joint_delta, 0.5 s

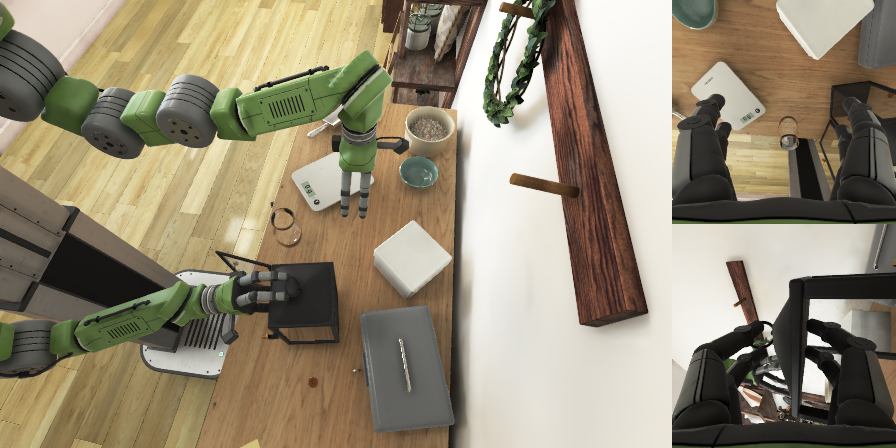R joints -25 -25 25 95 55 20 113, 572 -46 244, 96 15 24, 23 5 -97, 45, tips 18 -29 147, 18 32 147, -18 32 147, -18 -30 146. L joints 0 53 40 19 122 145 -148, 681 197 281, 0 0 -100, 0 -100 0, 126, tips 18 74 147, 18 -74 147, -18 -74 147, -18 74 147. Torso joints 786. Camera 713 -211 874, -10 45 -89, 99 13 -4

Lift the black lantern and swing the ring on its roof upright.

R498476545494561492443490t500500500i500489498m500485498r500500500 L500498503500499501499500
